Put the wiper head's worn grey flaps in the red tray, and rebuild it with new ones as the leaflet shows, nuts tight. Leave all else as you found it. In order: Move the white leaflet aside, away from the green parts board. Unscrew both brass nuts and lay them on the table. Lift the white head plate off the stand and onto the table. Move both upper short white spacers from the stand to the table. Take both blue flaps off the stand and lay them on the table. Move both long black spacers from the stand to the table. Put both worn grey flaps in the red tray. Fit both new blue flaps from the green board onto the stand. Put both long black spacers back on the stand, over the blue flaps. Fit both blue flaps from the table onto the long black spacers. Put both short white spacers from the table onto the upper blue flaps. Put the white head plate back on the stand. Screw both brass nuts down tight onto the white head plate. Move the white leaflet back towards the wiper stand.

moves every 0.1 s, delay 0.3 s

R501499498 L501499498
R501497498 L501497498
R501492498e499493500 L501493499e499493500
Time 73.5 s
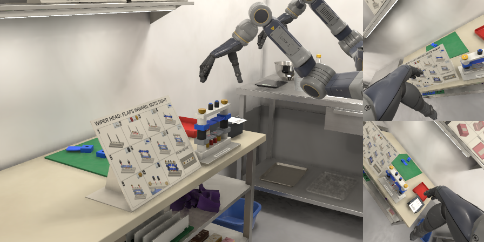C516 R596548699500600500403500524096t515488623i521606624m504606625r487607622l472604602e680546707 L533563600500600500597500476096t515512623i521394624m504394625r487393622l472396602e613565598

R501485498e499486500 L501486499e500486500
R501479499e498481500 L501479498e499480500
R501477498e498480500 L501477498e498479499
R501477498e498480500 L501478498e498479499
R501479498e498481500 L501479498e499480500
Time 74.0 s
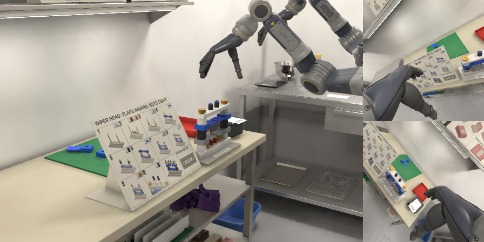C516 R596544699500600500403500524096t515488623i521606624m504606625r487607622l472604602e680543707 L533559600500600500597500476096t515512623i521394624m504394625r487393622l472396602e612562598

R501483499e499484500 L501483498e500483500
R501484499e499485500 L501484499e500485500
R501485499e500486501 L501485499e500486500
R502481498e499482501 L501482498e499483499
R502478498e499479500 L501479498e499479500
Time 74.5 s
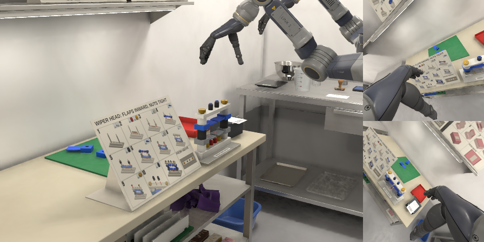C516 R596533699500600500403500524096t515488623i521606624m504606625r487607622l472604602e679532707 L533548600500600500597500476096t515512623i521394624m504394625r487393622l472396602e612550598

R501481498e499481500 L501480498e500481500
R501481498e499482500 L501480498e500481500
R501482498e499483500 L501482498e500483500
R501483498e499484500 L501484499e500485500
R501484499e499485501 L501485499e500486500
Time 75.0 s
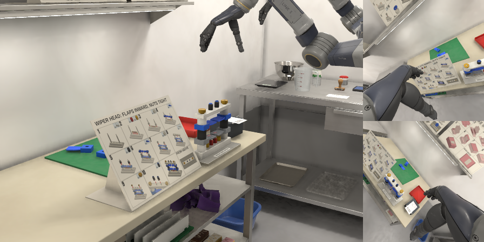C516 R596523699500600500403500524096t515488623i521606624m504606625r487607622l472604602e680522707 L533538600500600500597500476096t515512623i521394624m504394625r487393622l472396602e612541598

R501487499e501487501 L501488498e501487500
hold
hold
hold
L501498499
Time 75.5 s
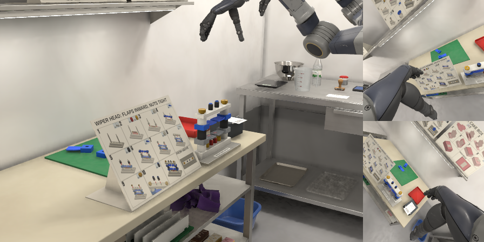C516 R596515699500600500403500524096t515488623i521606624m504606625r487607622l472604602e680513707 L533530600500600500597500476096t515512623i521394624m504394625r487393622l472396602e612532598

hold
hold
Re490510503
Re482517504
Re477519503
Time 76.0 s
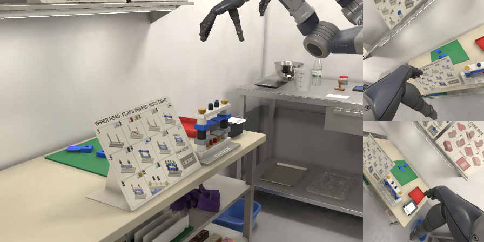C516 R596515699500600500403500524096t515488623i521606624m504606625r487607622l472604602e680513707 L533530600500600500597500476096t515512623i521394624m504394625r487393622l472396602e613532598

Re483515502
hold
hold
hold
hold
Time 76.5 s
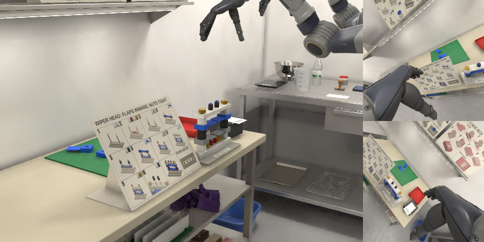C516 R596515699500600500403500524096t515488623i521606624m504606625r487607622l472604602e672520709 L533530600500600500597500476096t515512623i521394624m504394625r487393622l472396602e613531598

hold
B501502499
B505506497
B509513494
B514519491
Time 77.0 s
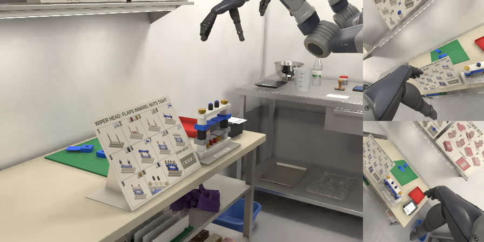C516 R596515699500600500403500524096t515488623i521606624m504606625r487607622l472604602e672520709 L533530600500600500597500476096t515512623i521394624m504394625r487393622l472396602e613531598

B518525489
B522531486
B526537484
B530541481
B533544479
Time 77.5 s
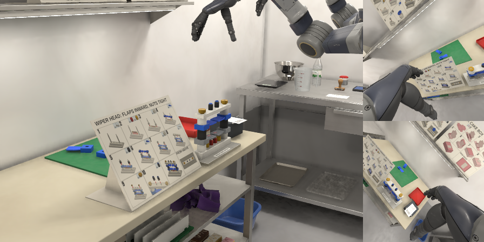C516 R591515694500600500404500527096t515488623i521606624m504606625r487607622l472604602e667520703 L525530597500600500596500473096t515512623i521394624m504394625r487393622l472396602e605531593

B536548478
B538551477
B540553475
B541555474
B541556474
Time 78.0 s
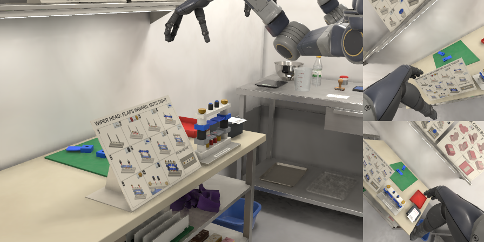C516 R577515682500600500406500534096t515488623i521606624m504606625r487607622l472604602e655520685 L503530590500600500594500466096t515512623i521394624m504394625r487393622l472396602e584531581

B541556475
B541556475
B540555475
B539552475
B537549477
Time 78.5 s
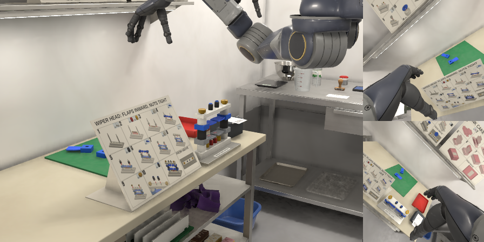C516 R557515667500600500410500543096t515488623i521606624m504606625r487607622l472604602e636520663 L475530583500600500590500457096t515512623i521394624m504394625r487393622l472396602e556531567

B534546479
B531543481
B528538482
B524533484
B520528487
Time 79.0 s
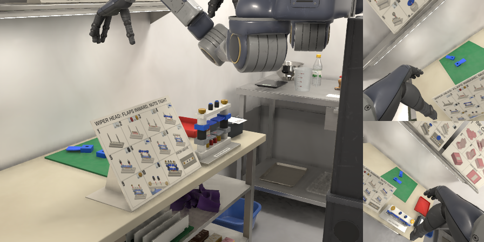C516 R538515657500600500414500551096t515488623i521606624m504606625r487607622l472604602e616520645 L449530580500600500586500449096t515512623i521394624m504394625r487393622l472396602e528531556

B516522490
B511515493
B507509496
hold
hold
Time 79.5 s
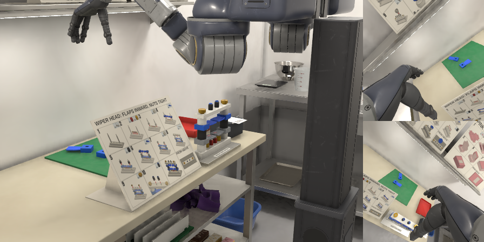C516 R527515651500600500417500556096t515488623i521606624m504606625r487607622l472604602e604520635 L434530579500600500583500444096t515512623i521394624m504394625r487393622l472396602e510531551

hold
hold
hold
hold
hold
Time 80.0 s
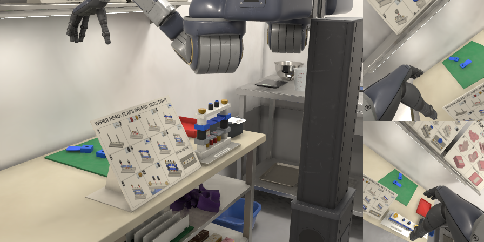C516 R527515651500600500417500556096t515488623i521606624m504606625r487607622l472604602e602520634 L434530580500600500583500444096t515512623i521394624m504394625r487393622l472396602e508531550

hold
hold
R502499498
hold
Lr500502501
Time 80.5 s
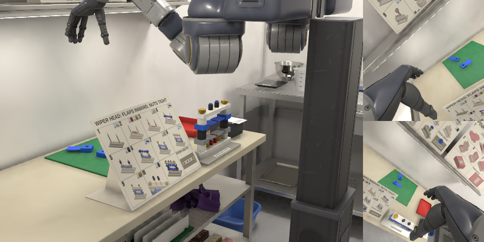C516 R526515651500600500417500556096t515488623i521606624m504606625r487607622l472604602e601520634 L433530580500600500583500444096t515512623i521394624m504394625r487393622l472396602e507531550

Li501500500m501500500r500525500l501510505
Li502500500m502500500r501555484l504540505
Lr502560458l507562484
Li502500500r502540446l506553458
Ll503526456
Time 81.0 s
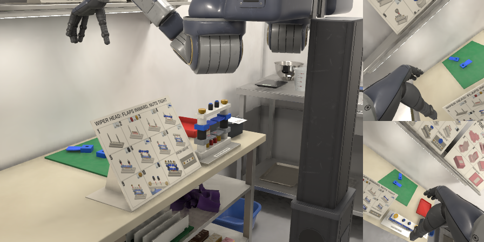C516 R527515651500600500417500556096t515488623i521606624m504606625r487607622l472604602e601520634 L433530580500600500583500444096t515512623i522395624m504394625r487408623l472401605e507531550

Ll500504472
Lr500500495l500500492
Ll501500498
Rr500498500 Ll501500498
Ri501500500m501500500r500475500l501490505 Ll500499497
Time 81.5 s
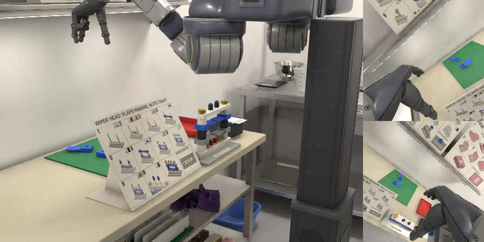C516 R527515651500600500417500556096t515488623i521606624m504606625r487607622l472604602e601520634 L433530580500600500583500444096t515512623i524395624m506394625r490460567l478462563e508531550

Ri502500500m502500500r501445484l504460505 Ll500500498
Rr502440459l507438484 Ll500500499
Ri502500500r502460446l506447457
Rl503474455
Rl500497472
Rl500500493
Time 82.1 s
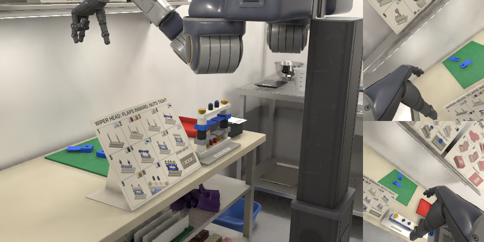C516 R527515651500600500417500556096t515488623i523605624m506606625r489546595l477551600e601520634 L433530580500600500583500444096t515512623i524395624m506394625r490460566l478461560e508531550

R497503497t500505501i500492501m500495500r500500499l501501496 L500502498t500495501i500508501m500505500
R485517495499500498500t500512501i500485501m500488500e499497500 L501513500498500497500t500488501i500515501m500512500
R473531492497499495500i500486501m500488500e494498502 L503524502497500495500i500514501m500512500
R469536491496499495500t500513500i500489500m500488500 L502529503497499494500t500487500i500511500m500512500
R467537491497500495500t500513500i500489500m500488500 L502529503496499494500t500487500i500511500m500512500
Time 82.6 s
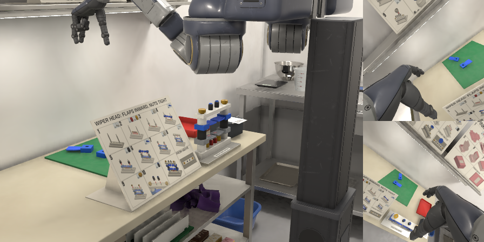C516 R525517651500600500417501556096t515490624i524600625m506604625r490540567l479539561e601520634 L433531580500600499583499444096t515510624i524399625m506396625r490460566l478461560e508532550

R468537491497500495500t500514500i500489500m500488500 L502528502496500495500t500486500i500511500m500512500
R469536490497499495500t500513500i500489500m501488500 L503529502497500495500t500487500i500511500m500512500
R470536490497500495500t500510500i500495500m501489500e475508505 L504528502498499495500t500490500i500505500m500511500
R469536491497500496500t500503500i500495500m500495500 L504527502498499496500t500497500i500505500m500505500
R469536491497499496500t500502500m500496500 L504528503497500496500t500498500m500504500e502508498
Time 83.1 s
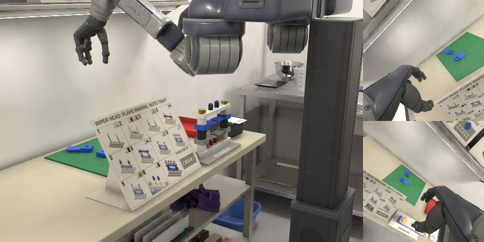C516 R508537647511599493417513555056t515511624i524581626m506584625r490540567l479539560e592523637 L435547582511599492582486445056t515489624i524419626m506416625r490460566l478461560e508538550

R468536491497499495500t500502500i500497500r500501499 L503529503497500496500t500498500i500503500
R468537491498500495500t501512498i499493498m500493498r500501498l500500498 L503529503497500496500t501488498i499507498m500507498r500499498l501499498
R469537491498500496500t500504499i500498499m500498499r500500499l500499500 L503528503497500495500t500496500i500502500m500502500r501500500l501500500
R469536491497500496500t500499500i500502500m500501500 L502528502497499494500t500501500i500498500m501499500r500500501
R469536490497500495500m500503501r500500501l500500501 L503528502497499494500l500500501
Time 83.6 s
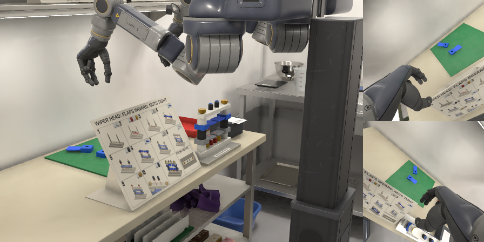C516 R491558642521597486419525552041t515519624i524574626m506575625r490540566l479539560e577528638 L437563584520597487581476447041t515481624i524426626m506425625r490460566l478461560e509544548

R469536490497499495500 L503528502497500495500
R473533491497499496500 L503525502497500495500
R484519495499500498500 L502515500
L501504499
hold
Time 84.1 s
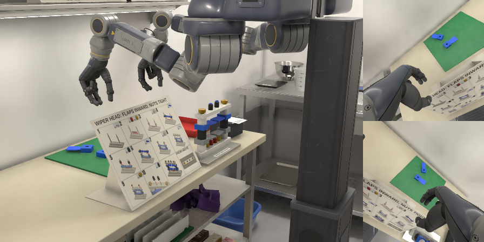C516 R474578638531593480421536550040t515520624i524574625m506574625r490540566l478539560e558536635 L439579586530593481578464449040t515480624i524426625m507426625r490460566l479461560e507548547

hold
R501499498
hold
R499500497 L498499497
R499499496 L499499496
